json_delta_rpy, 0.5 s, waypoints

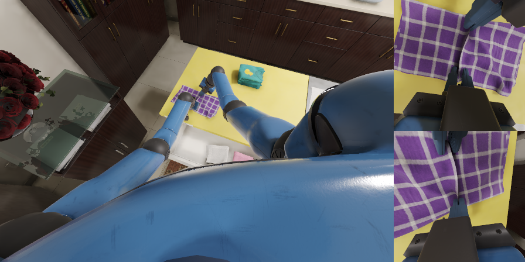R 666 -248 843, 24 31 -92, 63 67 39, 2. L 582 -163 838, 34 -28 -90, -67 -74 -2, 15. Base. Camera 61 -18 1637, 40 -13 -91, -31 -95 0

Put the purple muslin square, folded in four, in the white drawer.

{"right": {"position": {"x": 0.1, "y": -0.1, "z": -0.3}, "grip": 0.04}, "left": {"position": {"x": -0.3, "y": 0.4, "z": -1.2}, "rotation": {"roll": 0.0, "pitch": 0.1, "yaw": 0.1}, "grip": 0.39}, "base": {"forward": 0.1, "left": 0.0, "turn_left": 0.0}}
